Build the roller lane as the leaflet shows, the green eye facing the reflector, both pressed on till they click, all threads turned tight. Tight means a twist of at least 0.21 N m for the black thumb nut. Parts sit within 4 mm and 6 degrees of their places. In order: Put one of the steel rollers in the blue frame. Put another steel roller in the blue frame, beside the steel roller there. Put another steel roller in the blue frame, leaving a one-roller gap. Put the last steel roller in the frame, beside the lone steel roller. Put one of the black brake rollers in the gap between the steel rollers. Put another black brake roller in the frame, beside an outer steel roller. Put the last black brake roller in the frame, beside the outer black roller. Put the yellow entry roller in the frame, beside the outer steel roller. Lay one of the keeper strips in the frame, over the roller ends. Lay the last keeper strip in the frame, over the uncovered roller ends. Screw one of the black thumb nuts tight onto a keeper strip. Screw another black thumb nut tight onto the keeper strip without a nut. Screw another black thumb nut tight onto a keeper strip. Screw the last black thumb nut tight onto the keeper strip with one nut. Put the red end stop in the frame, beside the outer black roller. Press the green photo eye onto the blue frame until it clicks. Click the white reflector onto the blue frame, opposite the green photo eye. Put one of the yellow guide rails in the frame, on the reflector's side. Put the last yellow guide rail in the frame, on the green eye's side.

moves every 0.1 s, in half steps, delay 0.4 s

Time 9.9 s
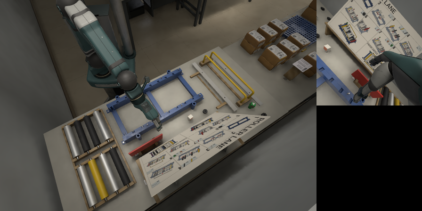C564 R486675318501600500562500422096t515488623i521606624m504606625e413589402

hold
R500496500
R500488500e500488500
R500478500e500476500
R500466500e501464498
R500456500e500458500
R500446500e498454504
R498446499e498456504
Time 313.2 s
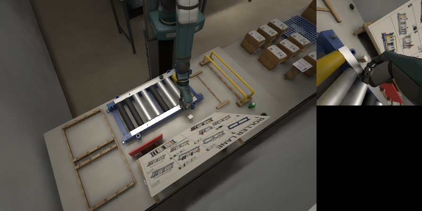C564 R527704351473596488549503413016t522530625i525564625m505558622e521567404

R496500497506542472500
R496500497505544471500
R496498497504544471500
R495500498499544471500
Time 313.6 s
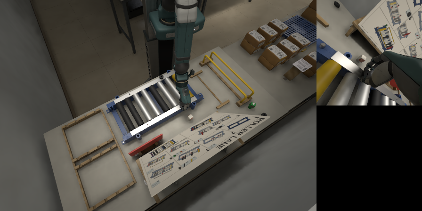C564 R527704351487599499528503404017t518529625i525563625m505559622e520567404

R495500498497544472500
R495500498497544470500
R494502501494542470500
R494502501492542470500
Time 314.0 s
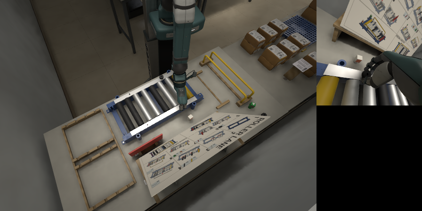C564 R527705351507600503498503400016t512530625i525562624m506559621e518567404

R494502501490538471500
R496504502490532476500
R498504501493524481500
R499502498495514489500
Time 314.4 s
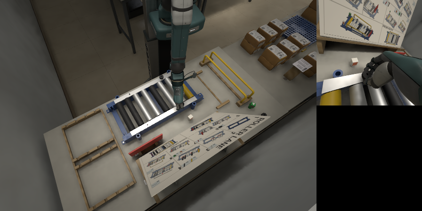C564 R527704351527596494470503405015t508530624i525560624m506560621e517568403

hold
hold
R500502496499502498500t516517494i499499498m500500498
Rt517479501i501511499m501511498
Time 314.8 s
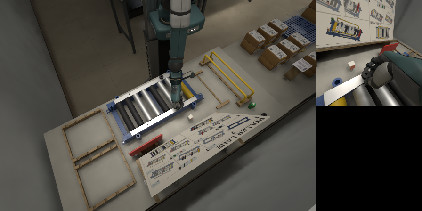C564 R527704351538591484455504411013t507532623i525561625m506558621e516570401

Rt517477500i500511498m502511497
Rt517480500i500511498m503511497
Rt507489499i499507501m500511502
Rt499503500i497501502m498505505
Rt495509501i497498502m497499505
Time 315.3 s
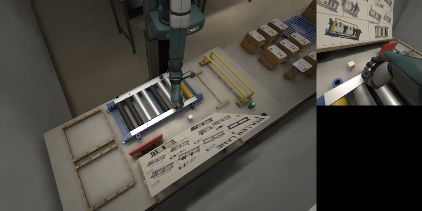C564 R527705351538591484454504411027t517524624i526568624m506565619e517570401

Rt495510501i497497501m498497504
Ri498498501m498496504
Rm497494503
Ri500499500m497495503
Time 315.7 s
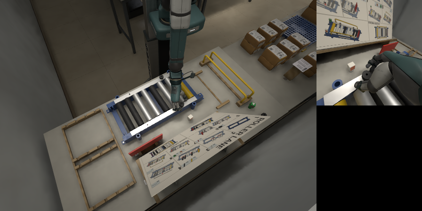C564 R527705351538591484454503411049t525512624i524575624m506576622e516570401

Rm497497503
R503508505503498501500m499501502
R504508504507488510500m500505500
R505506502512474521500m502508498
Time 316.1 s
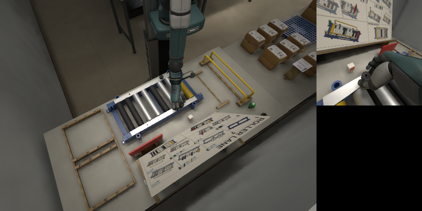C564 R527704350538591483454502411037t521520625i521573625m504571625e516570401

R508504498513460531500m503510497
R509500496512450537500m503510497
R510498497508444538500m501502499
R511498499503444538500m499496501
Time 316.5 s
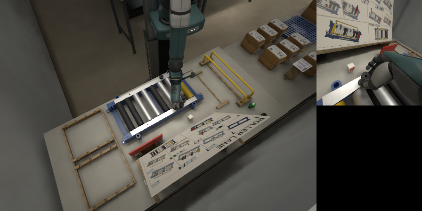C564 R527704350534593487459502409037t521520625i522572625m504571626e517569402

R509498500501442538500m498494502
R507500501496442538500m498495501
R507500501492444538500m499497501
R507502505488446535500
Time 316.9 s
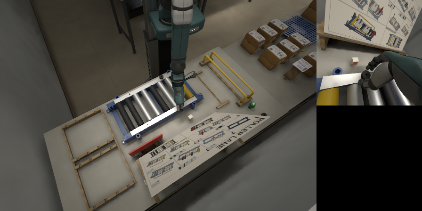C564 R527704350510599502493502400040t521521625i522572625m506579623e518567404

R506500504490456529500
R505500502491468522500
R503500501495482512500
hold
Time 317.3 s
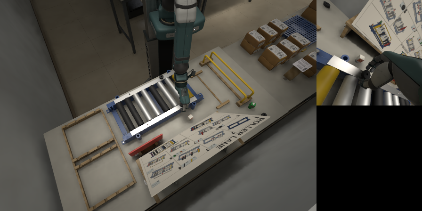C564 R527704350483598497533502406037t521520625i522572625m504573625e521567404

Ri499500500
hold
Rt500508500i500492500m500493500
Rt501526498i501484499m500484498
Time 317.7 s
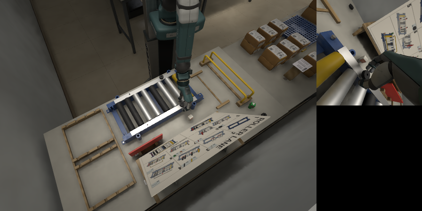C564 R528704351472595487551503414037t521520625i522572625m504573625e522567404

Rt502536489i500477492m501478490
R500500500t503541482i499478491m501479489
Rt502542479i498478491m501480488
Ri497478490m500480487
Rm501480487
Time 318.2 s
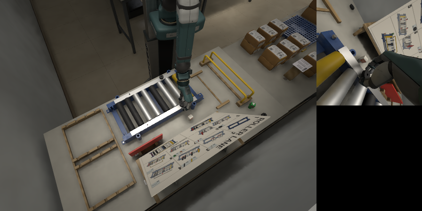C564 R528704351472595487551503414020t522529626i522565626m504562624e522567404

hold
Rt501541479m500485490
hold
hold
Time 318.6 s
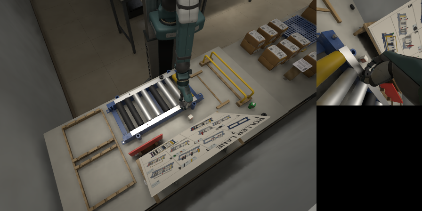C564 R527704351472595487551504414016t523530625i522564625m505558622e522567404

Rt505539479
Rt505539480
R500498496497502499500
R500498496501510493500
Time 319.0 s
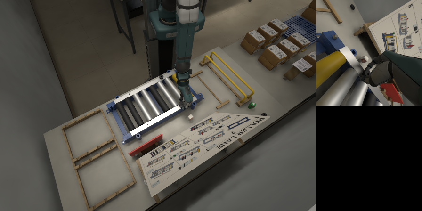C564 R528704351472595488551504414014t522531625i521565624m500557621e522567404

R497498495505520487500t501538481m504487492
R496498493506530481500t500538481
R495498494508538476500
R495498494506542472500
